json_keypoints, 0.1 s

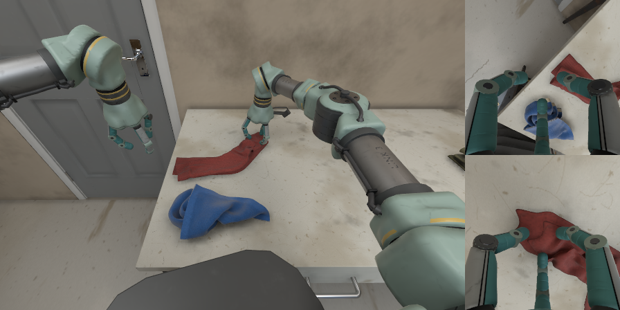R 685 -281 801, 7 -1 -100, -64 77 -5, 46, tips 0 -31 146, 27 16 147, -27 16 147. L 584 107 930, 17 -5 -98, 85 -50 17, 50, tips 0 33 147, 29 -17 147, -28 -17 146. Base. Head -15 42. Camera 108 -22 1271, 71 -19 -67, -26 -97 0
{"right": {"points": [677.3, -279.4, 920.7, 706.2, -305.9, 802.6, 664.3, -255.2, 799.3], "thumb": [0.0, -30.9, 146.3], "index": [26.9, 15.7, 146.8], "middle": [-26.6, 15.5, 146.6]}, "left": {"points": [563.5, 112.9, 1047.9, 613.3, 89.9, 935.6, 554.0, 125.1, 923.8], "thumb": [0.0, 32.8, 146.8], "index": [28.7, -16.8, 146.5], "middle": [-28.2, -16.7, 146.4]}, "base": [0.0, 0.0, 0.000], "head": [-0.262, 0.733]}

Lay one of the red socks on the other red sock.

{"right": {"points": [676.6, -280.1, 918.7, 705.7, -306.6, 800.7, 663.8, -255.9, 797.3], "thumb": [0.0, -30.8, 147.2], "index": [27.1, 15.8, 146.9], "middle": [-26.9, 15.8, 146.7]}, "left": {"points": [563.6, 112.9, 1047.8, 613.6, 89.7, 935.6, 553.8, 125.3, 923.8], "thumb": [0.0, 32.5, 146.3], "index": [28.9, -16.9, 146.6], "middle": [-28.3, -16.8, 146.4]}}
